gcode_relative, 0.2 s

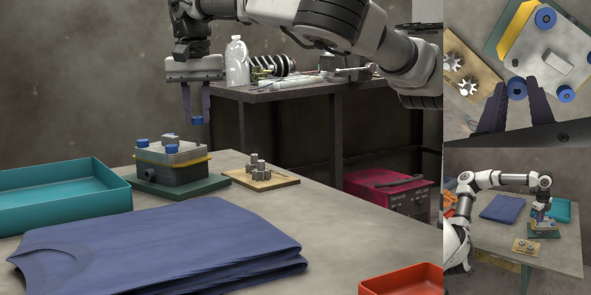R 682 -79 140, 1 -1 -100, 100 -7 1, 24. Base. Camera 696 1056 328, -5 -97 -22, -100 6 -6

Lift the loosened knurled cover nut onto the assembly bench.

G91 G1 X-2.9 Y-24.8 Z4.4 A0.0 B0.0 C-17.9 S0.4
